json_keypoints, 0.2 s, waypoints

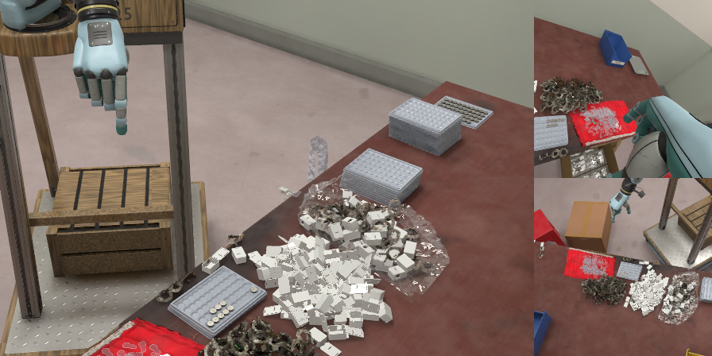R 718 136 352, 3 5 -100, 100 5 3, 56, tips 15 -2 124, 15 95 125, 6 43 75, -10 40 66, -22 39 59. Camera 1724 239 901, -82 10 -56, 11 99 1
{"arm": {"points": [713.9, 129.8, 471.5, 679.5, 133.5, 350.4, 755.7, 137.6, 352.9], "thumb": [15.3, -2.3, 124.4], "index": [15.1, 94.9, 125.3], "middle": [6.2, 43.4, 74.8], "ring": [-10.2, 40.3, 66.2], "little": [-21.6, 39.2, 59.4]}}

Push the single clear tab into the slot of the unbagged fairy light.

{"arm": {"points": [703.7, 134.4, 461.4, 676.7, 139.7, 340.4, 739.6, 143.9, 343.0], "thumb": [15.3, 8.7, 124.4], "index": [15.1, 84.9, 125.3], "middle": [6.2, 43.3, 74.6], "ring": [-10.5, 41.1, 66.8], "little": [-21.3, 39.2, 59.2]}}
